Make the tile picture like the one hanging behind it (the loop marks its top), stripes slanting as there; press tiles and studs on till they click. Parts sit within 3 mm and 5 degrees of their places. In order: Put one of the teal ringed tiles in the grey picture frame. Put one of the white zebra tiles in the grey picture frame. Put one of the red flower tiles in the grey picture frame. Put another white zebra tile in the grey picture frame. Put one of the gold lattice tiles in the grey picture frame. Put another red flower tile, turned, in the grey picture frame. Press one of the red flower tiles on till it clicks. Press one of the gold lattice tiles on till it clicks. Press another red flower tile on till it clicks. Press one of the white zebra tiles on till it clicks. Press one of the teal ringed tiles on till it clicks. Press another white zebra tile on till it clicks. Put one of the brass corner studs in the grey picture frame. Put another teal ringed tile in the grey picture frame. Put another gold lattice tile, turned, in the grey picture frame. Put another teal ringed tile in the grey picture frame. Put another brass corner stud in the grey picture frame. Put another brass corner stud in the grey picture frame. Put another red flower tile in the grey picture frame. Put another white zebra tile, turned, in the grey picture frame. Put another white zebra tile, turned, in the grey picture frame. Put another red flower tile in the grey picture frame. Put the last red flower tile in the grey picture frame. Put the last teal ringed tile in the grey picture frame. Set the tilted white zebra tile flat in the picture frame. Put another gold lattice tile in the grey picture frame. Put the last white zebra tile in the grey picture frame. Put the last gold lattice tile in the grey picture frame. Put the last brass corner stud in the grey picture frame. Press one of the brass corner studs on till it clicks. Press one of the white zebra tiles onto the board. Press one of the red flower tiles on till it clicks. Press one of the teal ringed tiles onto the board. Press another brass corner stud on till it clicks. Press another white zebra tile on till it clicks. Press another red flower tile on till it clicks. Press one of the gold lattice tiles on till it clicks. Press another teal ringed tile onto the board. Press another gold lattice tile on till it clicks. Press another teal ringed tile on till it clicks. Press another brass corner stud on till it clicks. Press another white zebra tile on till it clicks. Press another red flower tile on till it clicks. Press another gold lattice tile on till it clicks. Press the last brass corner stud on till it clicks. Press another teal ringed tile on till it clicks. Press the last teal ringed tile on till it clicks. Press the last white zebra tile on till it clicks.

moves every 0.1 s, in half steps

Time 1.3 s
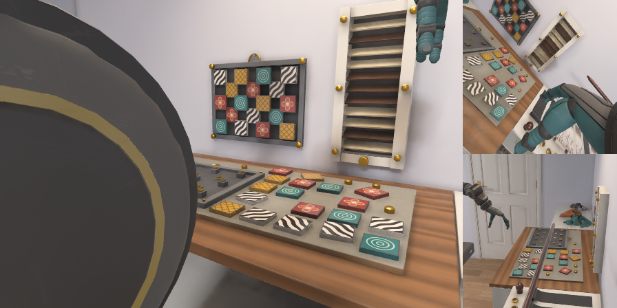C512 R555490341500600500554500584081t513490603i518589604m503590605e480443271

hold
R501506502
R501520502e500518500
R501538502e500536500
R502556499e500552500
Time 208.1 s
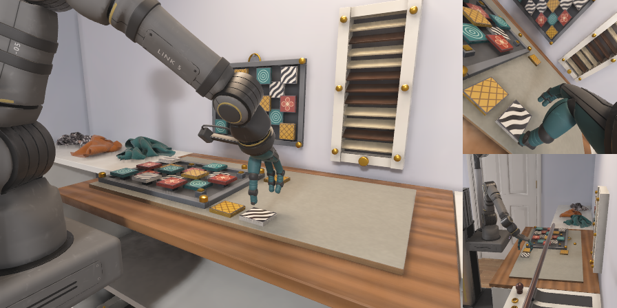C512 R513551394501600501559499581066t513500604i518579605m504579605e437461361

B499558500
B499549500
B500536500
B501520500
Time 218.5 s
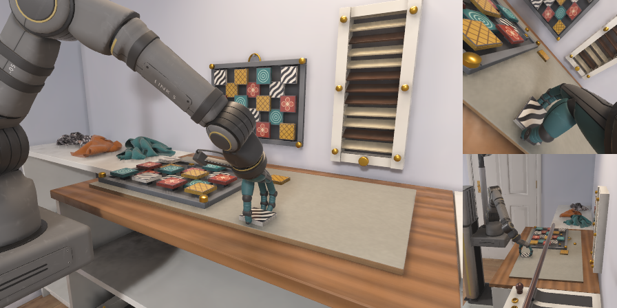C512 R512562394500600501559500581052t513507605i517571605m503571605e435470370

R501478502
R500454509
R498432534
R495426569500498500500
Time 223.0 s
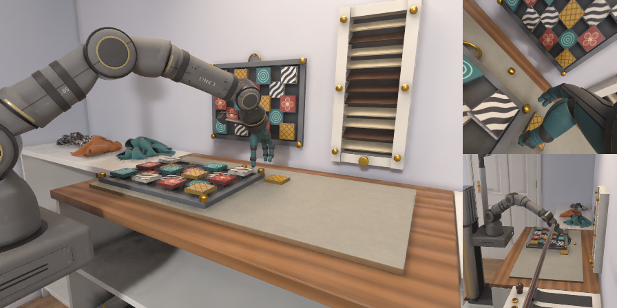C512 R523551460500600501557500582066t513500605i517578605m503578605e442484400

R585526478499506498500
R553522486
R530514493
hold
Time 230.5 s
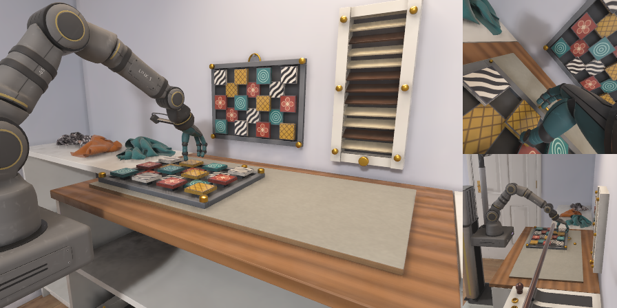C512 R470552490501600500555499584053t513505605i518570605m503571605e415472409

R636488511t500511500i500495500m500493500
R652496513t500504500i500496500m500495500
R659502514502500499500t500503500
R656508513t500503500
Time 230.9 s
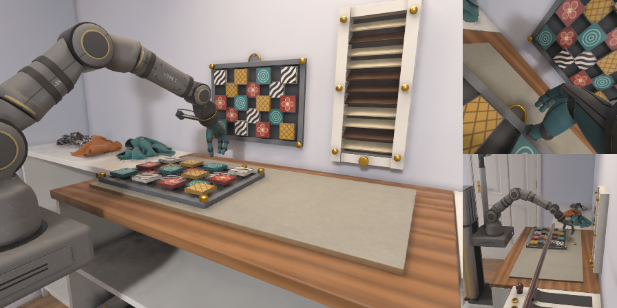C512 R490550492500600500555500584036t513514605i518562605m503562605e427481413

R635518510i500498500m500498500
R605526508t500501500i500499500m500499500
R566522504t500503500i500498500m500499500
Rt500501500i500501500m500501500
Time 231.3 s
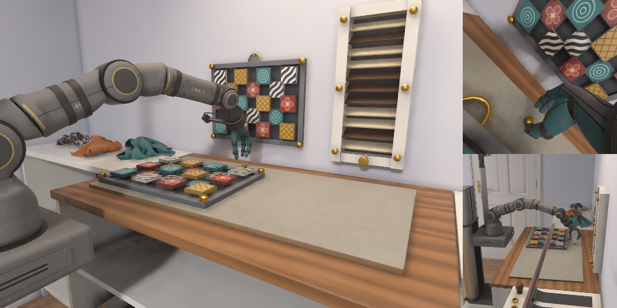C512 R508553494500600500555500584032t513517605i518560605m503561605e439498417

R515504499i500501500
Ri500501500
hold
hold
Rm500499500
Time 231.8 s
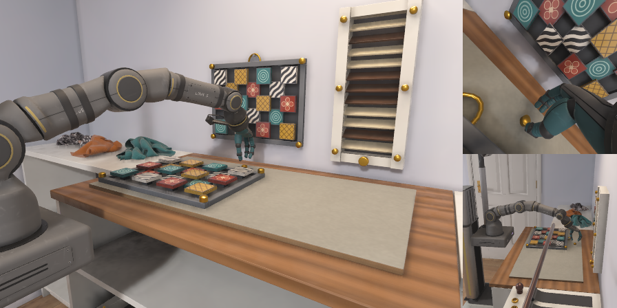C512 R510554494501600501555499584031t513518605i518561605m503561605e440501417

hold
R500498500
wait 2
R500516500
R500532500
R500544500
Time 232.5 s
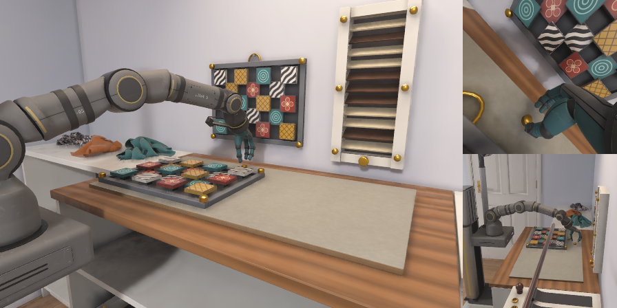C512 R510556494501600501555499584031t513518605i518561605m503561605e440501417

R502544499t500503500i500498500m500497500
R500534500t500505500i500495500m500495500
R502522499t500505500m500495500
R500510500t500505500i500495500m500494500
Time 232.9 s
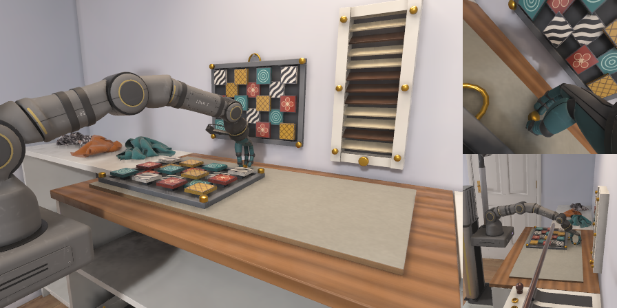C512 R510562494501600501555499584022t513522605i518557605m503556605e441503417

Rt500505500i500495500m500494500
Rt500505500i500495500m500494500
Rt500506500i500495500m500494500
Rt500507499i500495500m500499499
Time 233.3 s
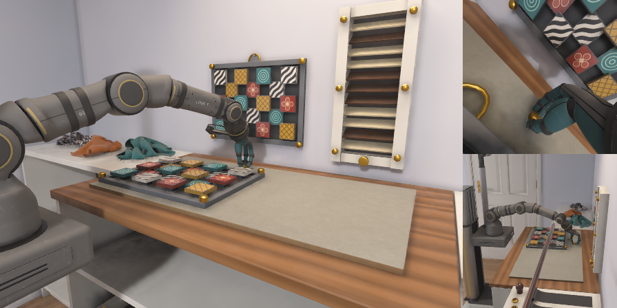C512 R510561494501600501555499584016t513523605i518552605m503550606e441503417

Rt500502499i500495500m500500499
Rt500507498i500498499m500497499
Rt501512497i499495498m500495499
Rt501518495i499493497m500493498
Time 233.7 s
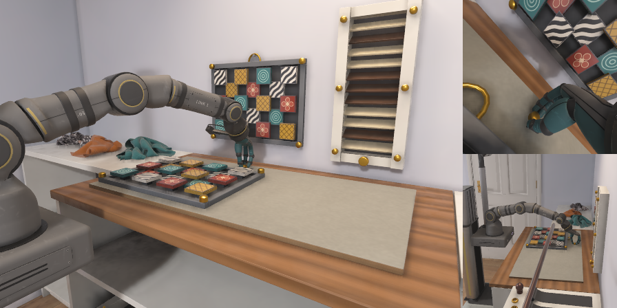C512 R510562494501600501555499584014t513524605i518550605m503550606e441503417

Rt501518495i499492497
hold
hold
R500478500
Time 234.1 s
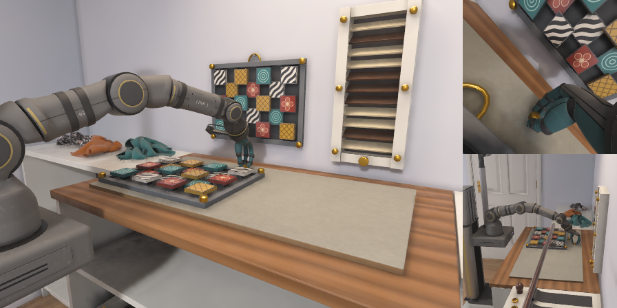C512 R510562494501600501555499584013t513524605i517550605m502550606e441503417

R495454503
R470432512
R438424523t500514496i500493498
R402440535t500512497i500495498m501495498
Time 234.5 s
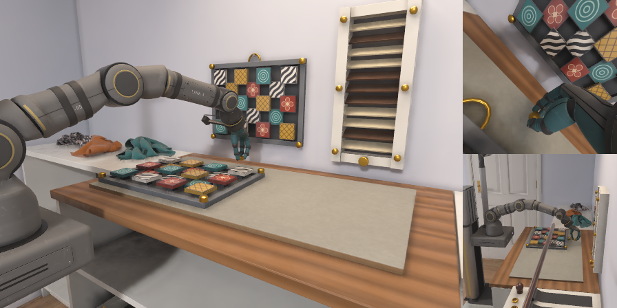C512 R505553496501600501555499584013t513525605i518550605m502550606e438498417

R379462544
R366484548
R359494548
R357498549
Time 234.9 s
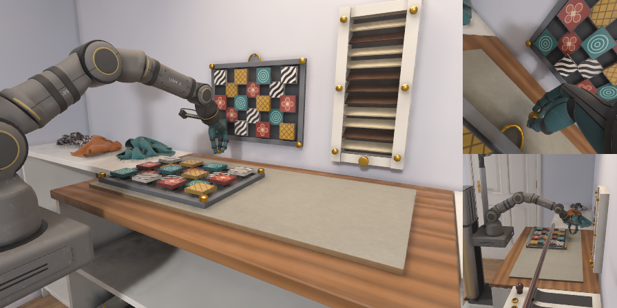C512 R486550503501600501555499584013t513525605i518551605m503550606e427487419

R357500549
R357502549t500513496i499494498e413476521
R357502549
R358500551i500493498
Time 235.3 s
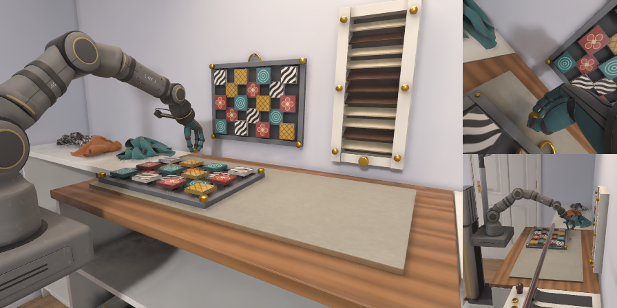C512 R464550510501600501555499584013t513525605i517551605m503550606e415482421

R362500549i500493498
R379500544t500514496m501494497
R402500535
R437500521i499492497
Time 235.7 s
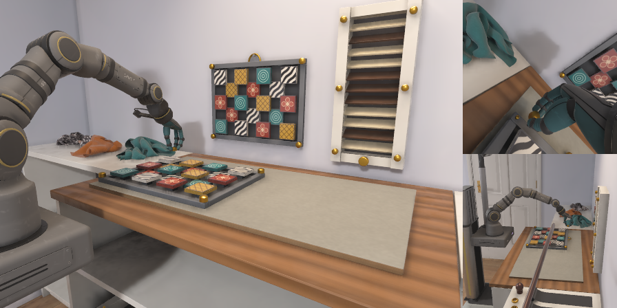C512 R447550516501600501555499584013t513525605i518551605m503550606e404482424

hold
hold
Rt500515495m500493497
Rt499511497i500495499m500494498
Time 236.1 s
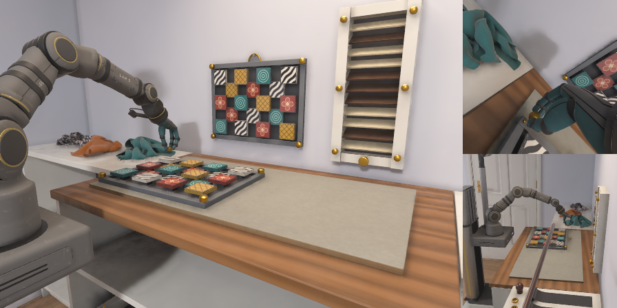C512 R444550517501600501555499584013t513525605i518550605m503550606e401482424

hold
Rt500511497
Ri499494498
hold
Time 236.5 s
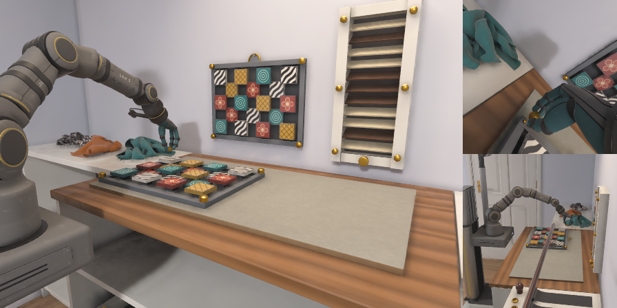C512 R444550517501600501555499584013t512525605i518551605m503551606e401482424

hold
R502500499
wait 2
R504512500
R504524500
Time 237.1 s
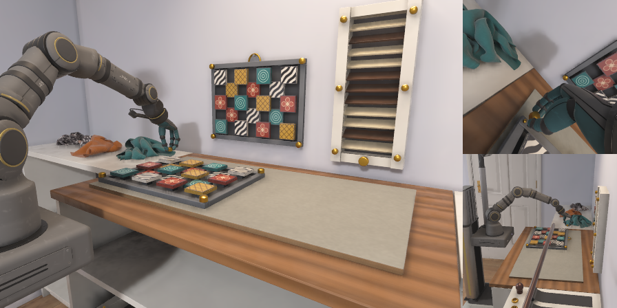C512 R444551517501600501555499584013t512525605i518550605m503551606e401482424

R504534500
R502538499
R502532499
R502526499
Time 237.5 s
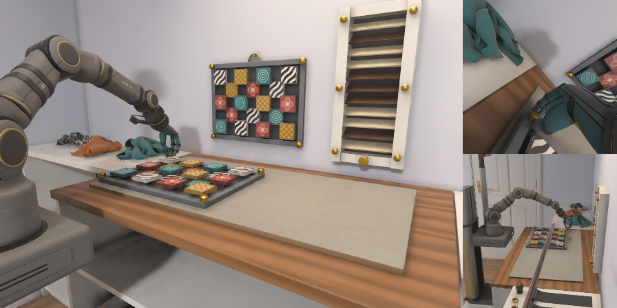C512 R444556517501600501555499584013t512525605i518550605m503551606e402484426

R502516499
hold
hold
Rt500513496i500493498m501493497
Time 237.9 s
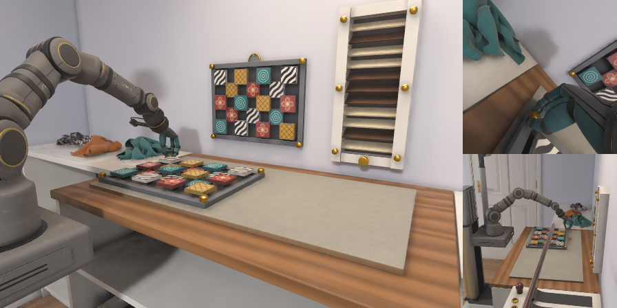C512 R444558517501600501555499584013t513525605i518550605m503550606e402484426

Rt500515495i500493497
Ri500492497
Rt500512497i499495498m500495498
R502498499t500504499i499498500m500498499
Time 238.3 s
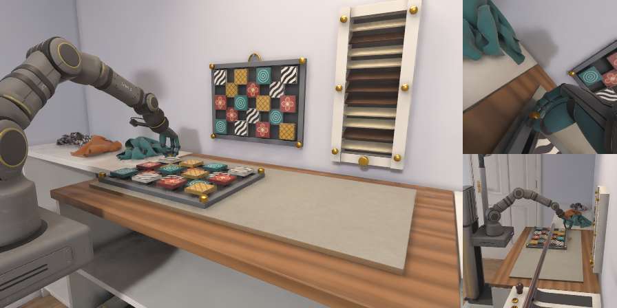C512 R444558517501600501555499584012t513525605i518549605m503550606e402484426

Rt500499500i500501500m500501500
Rt500499500i500501500
R502496499t500498500i500502500m500502500
R502488499t500498500i500503500m500503500
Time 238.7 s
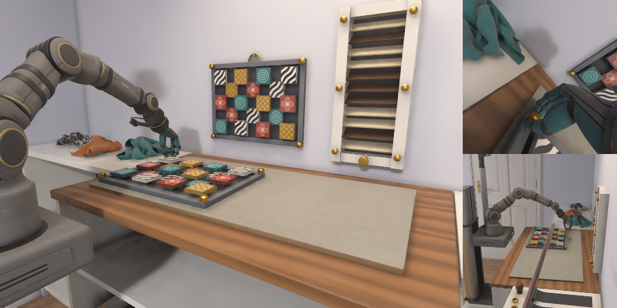C512 R444558517501600501555499584017t513522605i518552605m503552606e402484426

R502478499t500495500i500506500m500507500
R502462499i500507500m500508500
R500450496498498501500t500498499m500505499
R502448486486488507500
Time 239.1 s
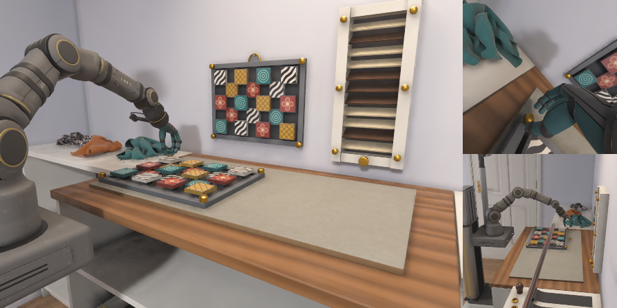C512 R444553517501600500555499584028t513519605i518559605m503559605e402483425

R502450472473476513500
R503460459462464518500
R502470448455456521500
R502478444453454522500
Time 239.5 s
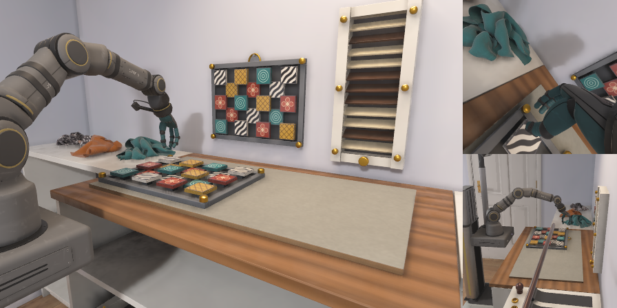C512 R444547511494598481539519590028t513519604i518559605m503559605e408483424

R501486446457456520500
R502490462467468515500
R502494475
hold
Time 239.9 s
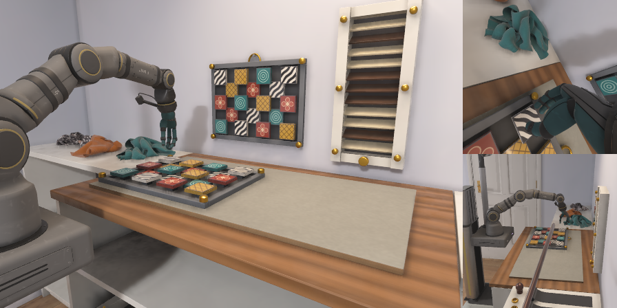C512 R444545505492593464522537590028t513519604i518559605m503559605e413487425

R502498495
hold
hold
hold
Rt512506500i500509501m500504502
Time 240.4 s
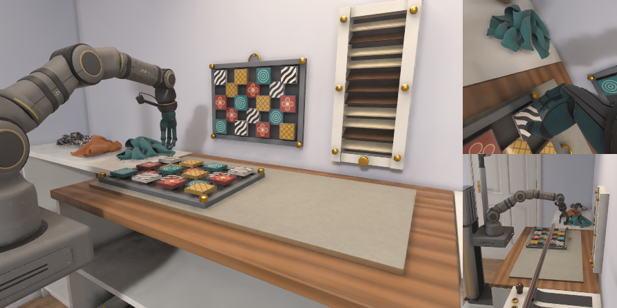C512 R444545504491593463522537590028t513519604i518559605m503559605e414487426

Rt532521494i502528497m500519503
Rt542538482i503546488m500547497
Rt532550468i504549478m500558485
Rt505552462i503535479m501548480
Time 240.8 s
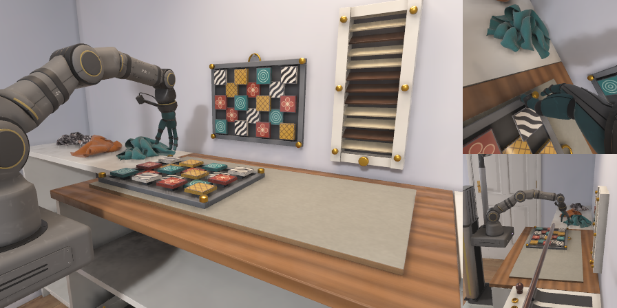C512 R444545504491593464522537590038t556551590i521602597m503601605e414487426

Rt492536472m501523486
Rt493517485i500503497m501509492
Rt495504498i500496504m500497502
Rt495495507i501492508m500459516
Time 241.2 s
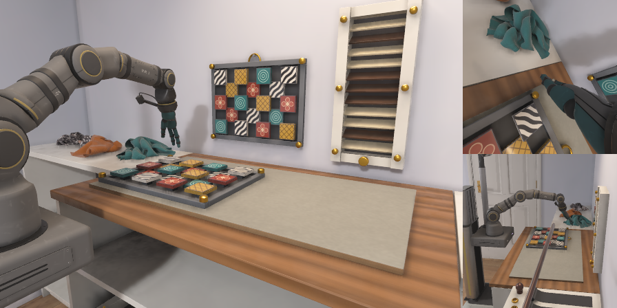C512 R444545504491593464522537590023t551585563i522617585m504624590e414487426

Rt490489513i502482514m500419500
Rt482484514i502480513m501418466
Rt483487509m501447451
Rt487491504
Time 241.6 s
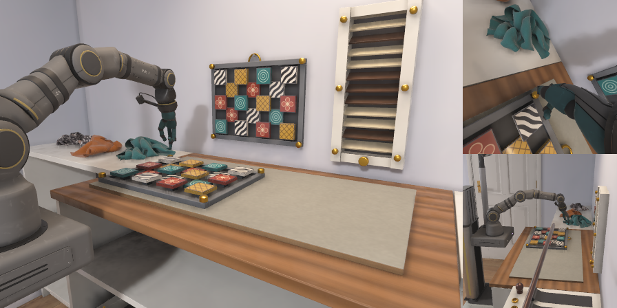C512 R444545504491593464522537590000t534571578i524597600m505535571e414487426

Rt493495501i500496502m500498486
Rm500500494
R502500499500498500500t499498501i500498501m500501496
R504504500500490500500t500499500
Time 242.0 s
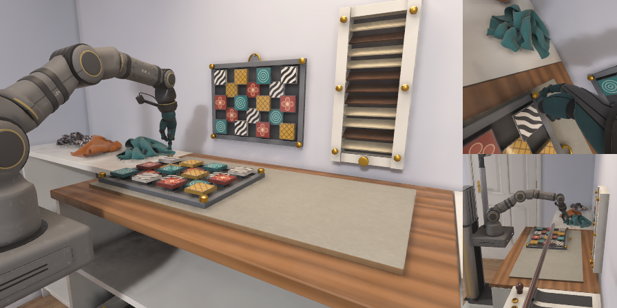C512 R444545504492593464522537590000t527567579i524593602m505533555e414487426

R507510501500480500500
R512514501500474500500
R512518503500470500500
R511532499
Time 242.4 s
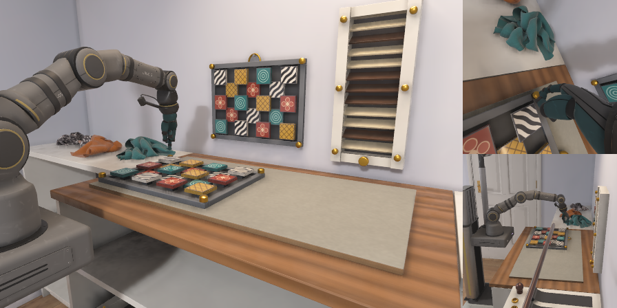C512 R446547505496593463512538592000t528566579i524592602m505534554e416489426

R507546497501486502500
R503552492
R502550490
R499542489
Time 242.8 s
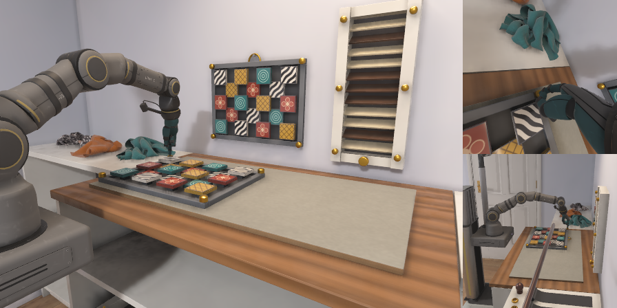C512 R446552505498594465506535593000t528566579i525592602m505534554e417490426

R500540491
hold
hold
Ri499500501
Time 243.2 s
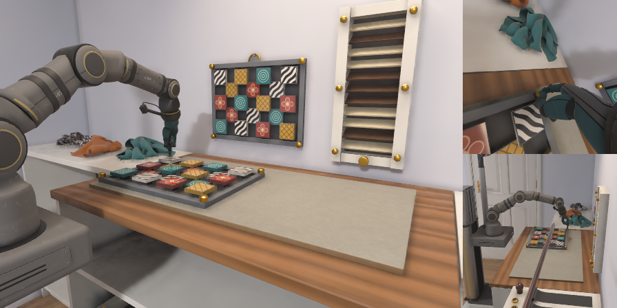C512 R446552504497595469506531595000t528566579i525592602m505534554e417488425

R499536494484500499500i499500501
hold
Ri498501500
R499530494
R499500498
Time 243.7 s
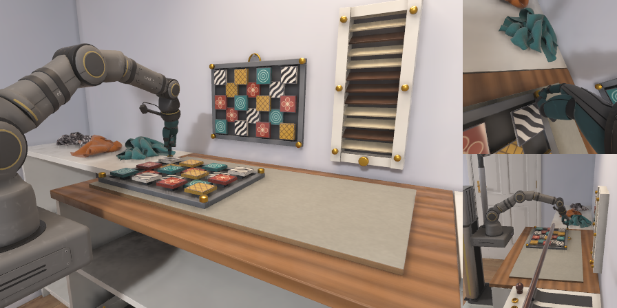C512 R446552505497595469506531595000t528566579i525591603m505534554e417488425

R502470499487500500500i498502499
R506470480497500499500i498502499
R509476454514500498500
R513494423530500497500i501500500
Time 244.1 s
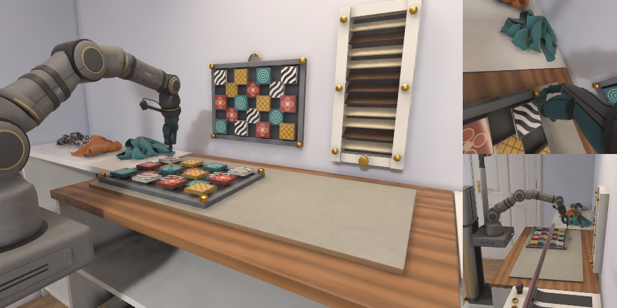C512 R447549502498595470505530595000t528566579i523593602m505534554e417485423

R515512405540500497500
R516528406540500497500
R511542429
R505552458514502498500
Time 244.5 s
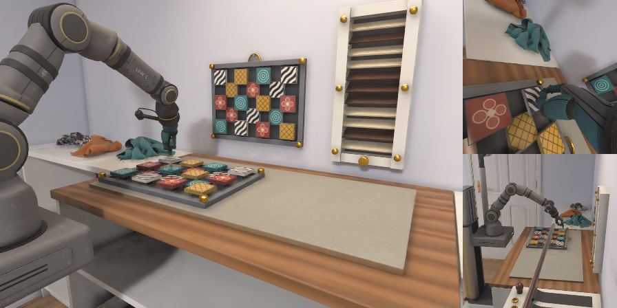C512 R449553490499599488505512599000t528566579i524593602m505534554e416471408

R502554481
R502546495
hold
R500520500
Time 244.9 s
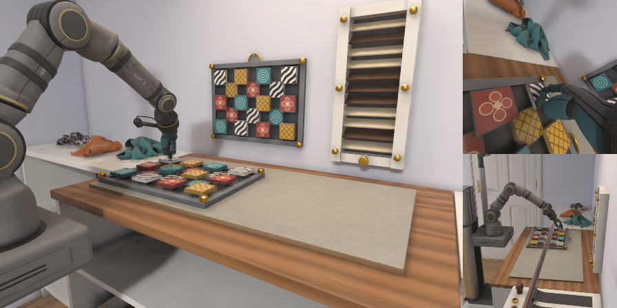C512 R450556489500600494506506600000t528566579i525595601m505534554e418470406

R500484500
R488464484i498496501
R465464448
R440472411i499496501
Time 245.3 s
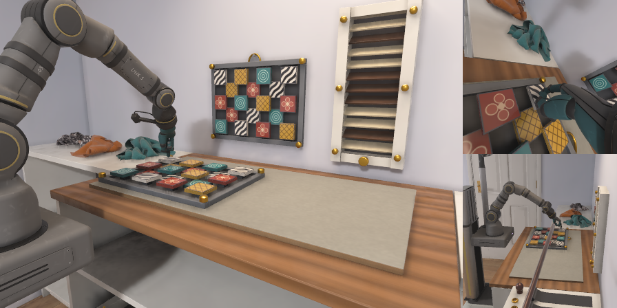C512 R447552486499600490506510599000t528566579i524591602m505534554e416469404

R423488384i501500500
R428506388i501501500
R449526420
R472540455
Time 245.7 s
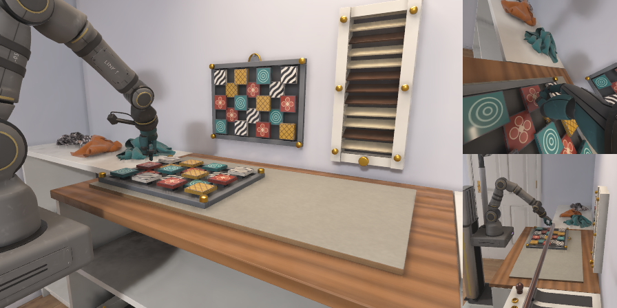C512 R437553471500599490506510599000t528566579i524592602m505534554e408461392

R491548482
R497542495
hold
R499516498
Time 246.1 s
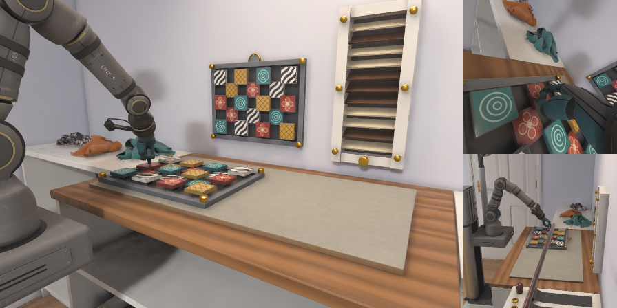C512 R437556469500600493507507600000t528566579i525594601m505534554e409461391

R500484500i499498501
R488464484i499497501
R466464447
R441472408
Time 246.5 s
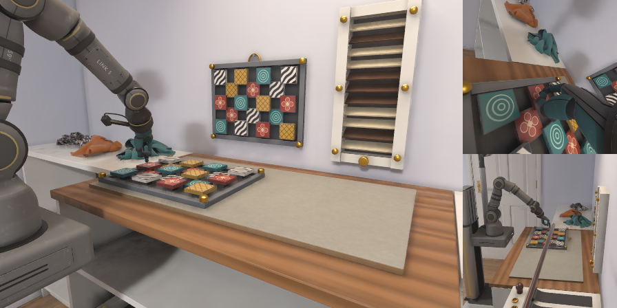C512 R434552466499600490506510599000t528566579i524591602m505534554e406460388

R425490383i501500500
R428506390
R450524422
R473538457i500501500
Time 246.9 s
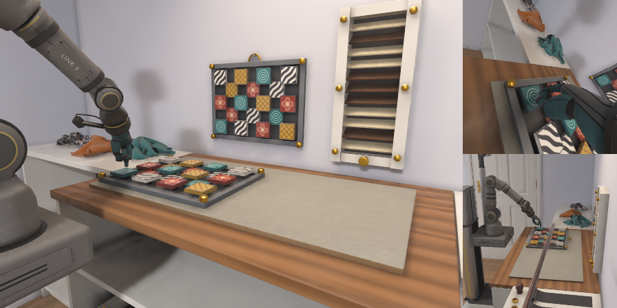C512 R424553451500599490506510599000t528566579i525592602m505534554e396458374

R491546482
R497540495
R500532496
R500514500i499498501
